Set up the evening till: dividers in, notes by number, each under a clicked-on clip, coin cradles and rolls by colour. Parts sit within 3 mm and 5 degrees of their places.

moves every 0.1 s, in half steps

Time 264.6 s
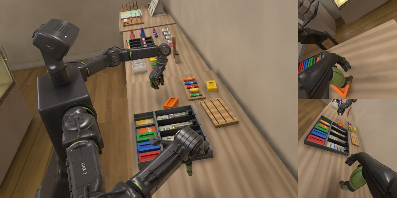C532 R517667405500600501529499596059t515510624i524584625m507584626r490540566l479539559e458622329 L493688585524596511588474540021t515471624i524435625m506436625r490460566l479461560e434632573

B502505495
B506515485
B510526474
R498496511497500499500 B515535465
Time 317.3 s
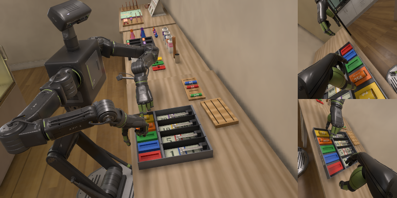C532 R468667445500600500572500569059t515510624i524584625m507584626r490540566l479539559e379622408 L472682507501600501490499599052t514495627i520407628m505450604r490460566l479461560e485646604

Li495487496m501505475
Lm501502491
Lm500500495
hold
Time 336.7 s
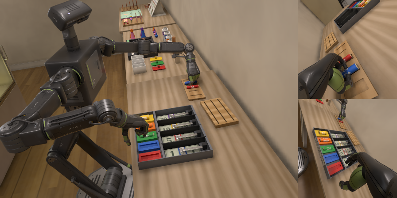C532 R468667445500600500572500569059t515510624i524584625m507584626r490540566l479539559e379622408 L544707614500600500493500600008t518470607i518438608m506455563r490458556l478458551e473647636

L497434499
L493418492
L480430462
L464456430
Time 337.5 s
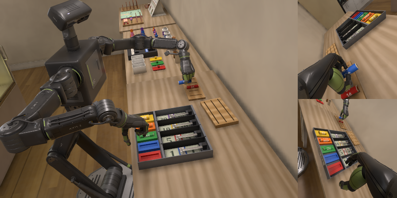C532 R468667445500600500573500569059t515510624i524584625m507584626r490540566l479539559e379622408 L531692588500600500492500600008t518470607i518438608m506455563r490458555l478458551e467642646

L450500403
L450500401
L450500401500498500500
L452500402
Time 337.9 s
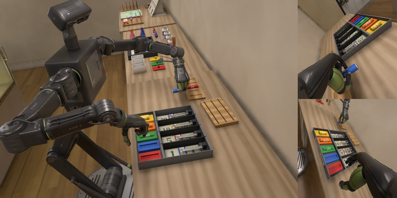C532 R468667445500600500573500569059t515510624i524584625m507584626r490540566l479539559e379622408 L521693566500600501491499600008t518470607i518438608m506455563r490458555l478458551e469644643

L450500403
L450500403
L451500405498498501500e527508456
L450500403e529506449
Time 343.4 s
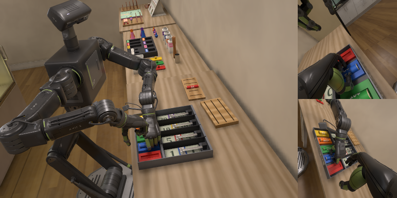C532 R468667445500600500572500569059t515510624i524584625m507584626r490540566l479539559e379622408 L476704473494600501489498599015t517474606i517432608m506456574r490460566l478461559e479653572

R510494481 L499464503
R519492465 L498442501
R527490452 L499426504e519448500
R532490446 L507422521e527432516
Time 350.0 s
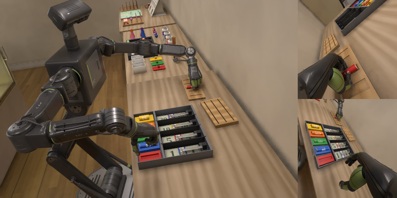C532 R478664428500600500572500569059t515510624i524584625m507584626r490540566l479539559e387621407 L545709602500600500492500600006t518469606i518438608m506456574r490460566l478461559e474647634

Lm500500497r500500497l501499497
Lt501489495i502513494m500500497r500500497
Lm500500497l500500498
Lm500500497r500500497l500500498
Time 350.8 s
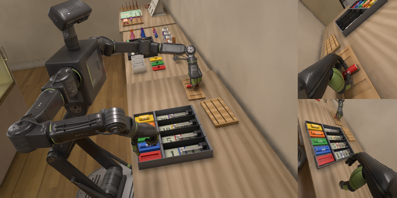C532 R478664428500600500572500569059t515510624i524584625m507584626r490540566l479539559e387621407 L545705602500600500492500600006t518469607i518439608m506456566r491460559l479459553e474646635

L492420490
L479432459497500499500m500499498r499499499l500499498
L465458425
L456482407496500501500
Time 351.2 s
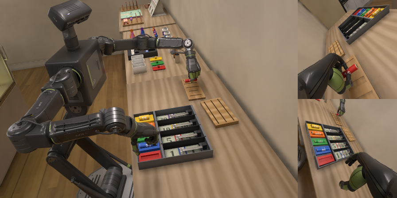C532 R478664428500600500572500569059t515510624i524584625m507584626r490540566l479539559e387622407 L541692593501600500492500600007t518469607i518439608m506455563r490458557l478458551e472641641

L452494402496498499500r500499499e495508504
L452502400496498499500e499506498
L451500399496500499500e507504489
L452500400496500499500
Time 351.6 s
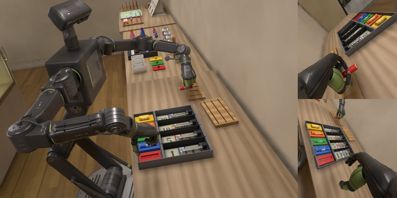C532 R478664428500600500572500569059t515510624i524584625m507584626r490540566l479539559e387622407 L531693571501600497492503600007t518469607i518439608m506455563r490458556l478458551e471642640

L454500400496498499500
L452502400496498499500
L452500400496500499500
L452500402496500499500e521510458
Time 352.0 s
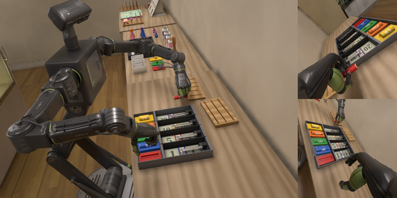C532 R478664428500600500572500569059t515510624i524584625m507584626r490540566l479539559e387622407 L521693548501600495491505599007t518469607i518439608m506455563r490458556l478458551e475645634

L452500400496498499500e524506453
L452500400496498499500e524508447
L452500402496500499500e523510441
L450500401496500499500e521512435
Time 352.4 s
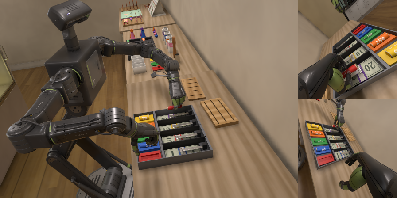C532 R478664428500600500572500569059t515510624i524584625m507584626r490540566l479539559e387622407 L511694526501600492490508599007t518469607i518439608m506455563r490458556l478458551e480647623

L452498402496500499500e520510431
L452500402496498499500e516512426
L452500402496498499500e512512421
L450500401496500499500e508512416
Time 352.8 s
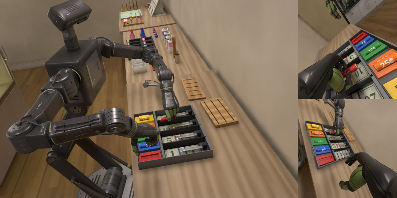C532 R478664428500600500572500569059t515510624i524584625m507584626r490540566l479539559e387622407 L501695504501599489489511599007t518469607i518439608m506455563r490458556l478458551e484649607

L452500400496500499500e503512414
L452502402496498499500
L452500402496498499500
L450500403
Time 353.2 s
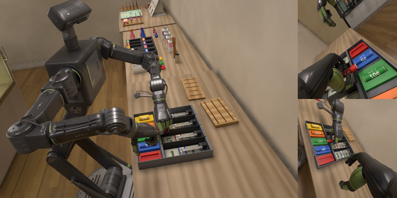C532 R478664428500600500572500569059t515510624i524584625m507584626r490540566l479539559e387622407 L491696482501599487488513598007t518469607i518439608m506455563r490458556l478458551e483652587

L450498403496500499500e487490405
L454498408495498498500e485482410
L460498417495498498500e479488416
L469498437e476496434
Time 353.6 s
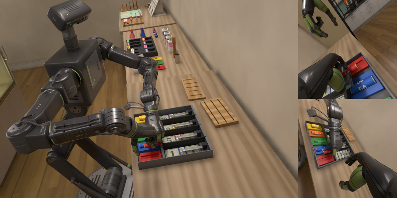C532 R478664428500600500572500569059t515510624i524584625m507584626r490540566l479539559e387621407 L482696461502599484488516598007t518469607i518439608m506455563r490458556l478458551e480650568

L479498459e481498454
L489498483
hold
hold
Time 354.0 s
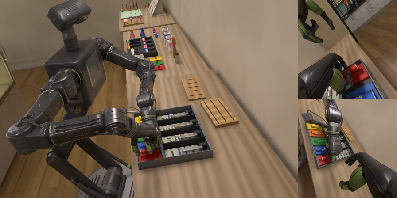C532 R478664428500600500572500569059t515510624i524584625m507584626r490540566l479539559e388622407 L479697455502599484488516598007t518469607i518439608m506455563r490458556l478458551e477650563

hold
hold
hold
hold
hold
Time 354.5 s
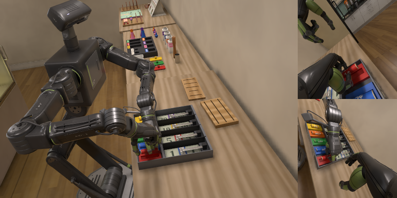C532 R478664428500600500572500569059t515510624i524584625m507584626r490540566l479539559e387622407 L479697455502599484488516598007t518469607i518439608m506455563r490458556l478458551e477650563

L496504501498504501500
L498514501499508503500
L498522501501508504500
L497524499501506502500
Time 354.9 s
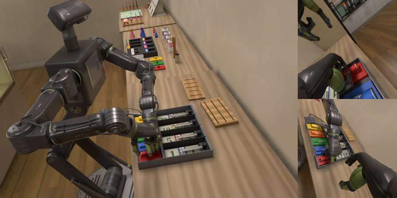C532 R478664428500600500572500569059t515510624i524584625m507584626r490540566l479539559e387622407 L479700455500599484492516598007t518469607i518439608m506455563r490458556l478458551e476651562

L497522499498504501500
L497518503t500491495i502509495
L498510507500500500500t500497499i501503499
Lt500501500i500499500
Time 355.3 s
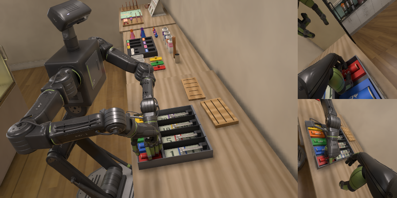C532 R478664428500600500572500569059t515510624i524584625m507584626r490540566l479539559e387622407 L479704455499599483493516598007t518469607i518439609m506455563r490458556l478458551e475654562

Lt500504500i499497500
Lt500506502i499495500
Lt500503500i499495500m500501503r500501502l500501502
Li500495500
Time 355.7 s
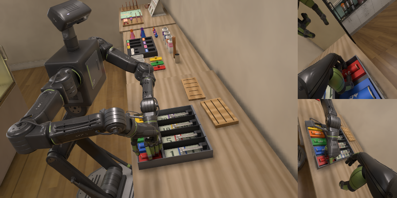C532 R478664428500600500572500569059t515510624i524584625m507584626r490540566l479539559e387622407 L479704455499599483493516598012t518473608i517435608m506456564r490458557l478458551e475654562

Li500496500
Lr500500501
L499496503i499497500r500500501
L499482503
L498464501t499506500i499493500m500500502r500500502l500500502
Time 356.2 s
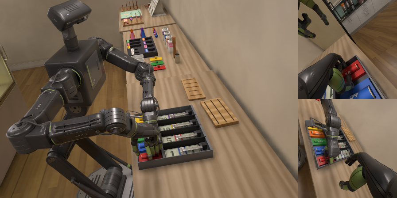C532 R478664428500600500572500569059t515510624i524584625m507584626r490540566l479539559e388622407 L479703455499599483493516598014t518473607i517432608m506456566r490459559l478459553e476653562

L499440503t497515505i498486505m500500505l500500503
L498420505m500500506r500500502l501502505
L500410513m500500506r500500502e523444505
L503408527502500499500i500498501l500500502e531424515
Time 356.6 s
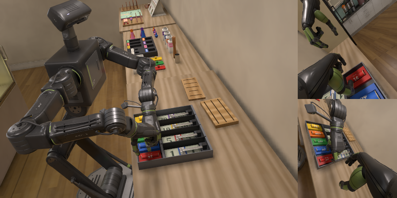C532 R478664428500600500572500569059t515510624i524584625m507584626r490540566l479539559e388622407 L479687455499599483493517598035t516487612i515418613m506456572r490459561l479461557e479645563

L510430558504496501500r500500502l500500502e534436543
L515454588507494502500m500500501r500500502e532460567
L520470603509492501500
L521474607508492499500r500500502
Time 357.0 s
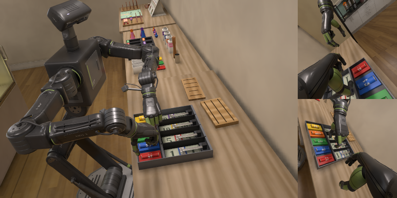C532 R478664428500600500572499569059t515510624i524584625m507584626r490540566l479539559e387621407 L481677469499599487490513599036t515488612i515418613m506456574r490459563l478461559e487634578

L519478606508492499500
L519476606509492501500
L521476605509492501500r500501501
L521478605509494501500
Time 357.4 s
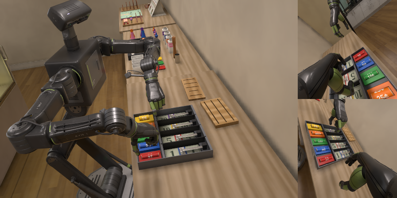C532 R478664428500600500572500569059t515510624i524584625m507584626r490540566l479539559e387621407 L487671495501600493483507598036t515488612i515418613m506456574r490459565l478461559e489631598

L519478601509494501500r500501501
L518480591509494501500
L514484569506494500500
L508488546
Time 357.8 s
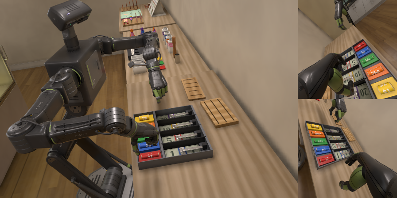C532 R478664428500600500572500569059t515510624i524584625m507584626r490540566l479539559e387621407 L490667512500600498479502598036t515488612i515418613m506456574r490460566l478461559e487628614

L502494525
L499498509503500501500
hold
hold
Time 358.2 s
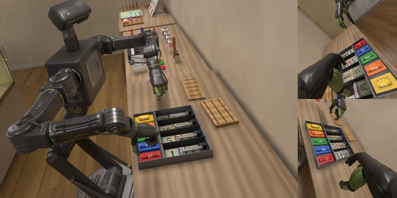C532 R478664428500600500572500569059t515510624i524584625m507584626r490540566l479539559e387621407 L491666517500600500478500597036t515488612i515418613m506456574r490460566l478461559e486628616

hold
L499498503
hold
hold
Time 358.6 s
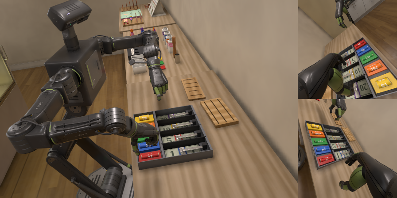C532 R478664428500600500572500569059t515510624i524584625m507584626r490540566l479539559e387621407 L491666517500600500478500597036t515488612i515418613m506456574r490460566l478461559e486628616

hold
hold
hold
hold
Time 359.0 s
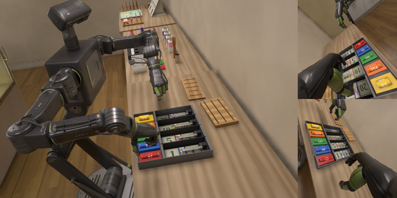C532 R478664428500600500572500569059t515510624i524584625m507584626r490540566l479539559e387621407 L491666517500600500478500597036t515488612i515418613m506456574r490460566l478461559e486628616

done
